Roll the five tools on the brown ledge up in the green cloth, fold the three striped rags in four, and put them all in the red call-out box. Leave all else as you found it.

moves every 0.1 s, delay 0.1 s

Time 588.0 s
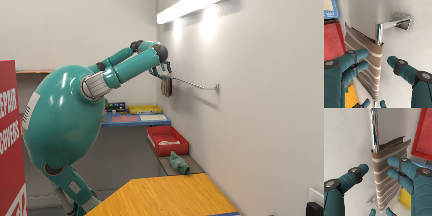C511 R508536726564569534431571486032t500475646i512524647m488524647e497505637 L498535774572569493570429514032t500525645i512476647m488476646e393533792

hold
L501501500
R502502501 L502502500
R503503501 L503503501
R504504501 L503503501
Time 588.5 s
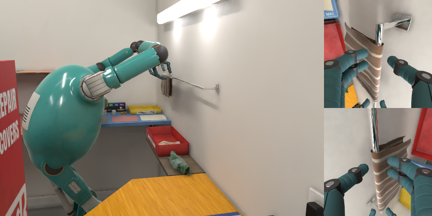C511 R508536726564569534431571486032t500475646i512524647m488524647e497506637 L498536774572569493569429513032t500525645i512476647m488476646e394533792

R504504500 L503503501
R504504500 L504504500
R504504501 L504504500
R504504501 L503503501
R504504501 L503503501
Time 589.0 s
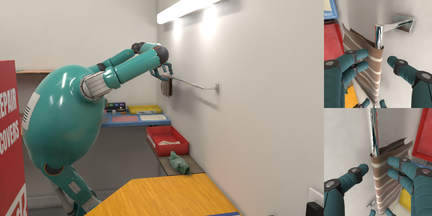C511 R510538726564569534431571486032t500475646i512524647m488524647e498507637 L500537774572569493569429513032t500525645i512476647m488476646e395534792

R504504501 L503504500
R503503500 L502503500
hold
hold
hold
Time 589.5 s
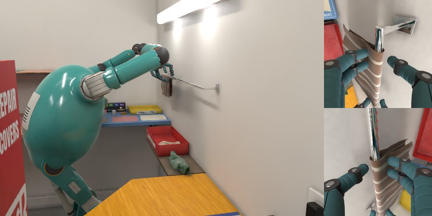C511 R512540726564569534431571486032t500475646i512524647m488524647e498508637 L501539775572569493569429513032t500525645i512476647m488476646e396535792

Rt500505500i500494500m500494500 Lt500495500i500505500m500504500
hold
Rt500505500i500494500m500494500 Lt500495500i500505500m500504500
Rt500505500i500494500m500494500 Lt500495500i500505500m500504500
Rt500505500i500494500m500494500 Lt500495500i500505500m500504500
